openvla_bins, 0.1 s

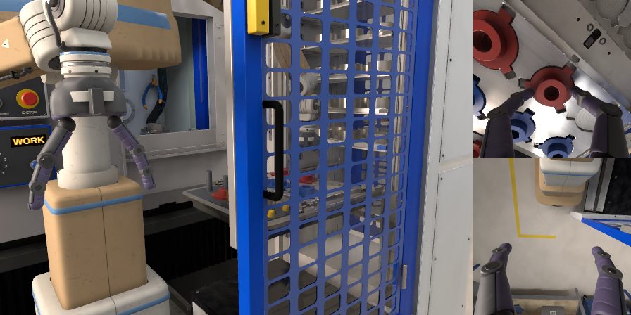R -189 42 485, 2 98 17, 81 -12 58, 126, tips 0 -74 146, 0 74 147. L 231 58 1197, 2 99 17, 98 2 -21, 58, tips 0 37 146, 0 -37 146. Base. Camera 304, -2 -98 -17

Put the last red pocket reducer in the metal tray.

128 128 128 128 128 128 255 128 128 128 128 128 128 125 119 125 128 129 127 117 128 128 128 128 128 128 128 128 128
